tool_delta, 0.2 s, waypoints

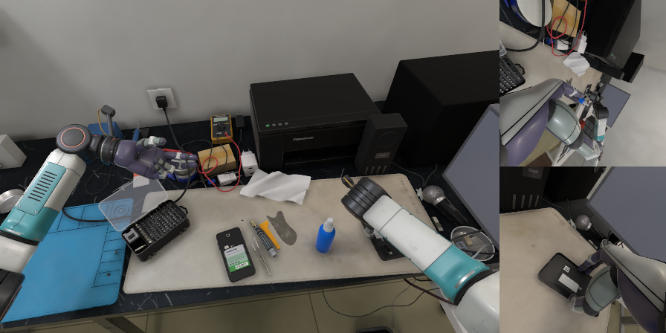R 305 665 367, 0 100 0, 98 0 19, 51, tips 15 15 122, 23 80 123, 6 82 122, -8 28 68, -17 31 60. L -183 432 447, 89 -34 -30, -42 -87 -26, 90, tips 15 5 122, 24 -99 121, 6 -100 123, -9 -31 78, -18 -32 70. Camera 687, -4 74 68, 100 5 0

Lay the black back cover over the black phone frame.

R500500494500500500485t501512498i499496500m500495499r500500497l501500498 L500499503t500500500i500500500m500500500r500500499l500500501
